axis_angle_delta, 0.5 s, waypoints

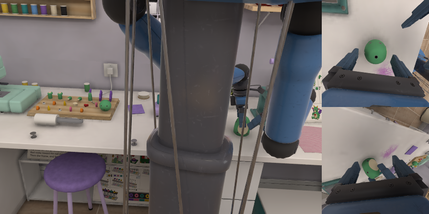R 461 -224 87, 17 57 -80, -62 69 36, 94. L 547 -158 71, 1 -17 -99, -100 -7 1, 94. Base. Camera -608 -48 626, 88 21 -42, 24 -97 4

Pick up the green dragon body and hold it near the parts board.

right position: 0.0 0.0 0.0
left position: 0.0 -0.8 -4.3; rotation: 0.07 0.11 0.99 0.5; gripper: 5.4
base: 0.0 0.0 0.0
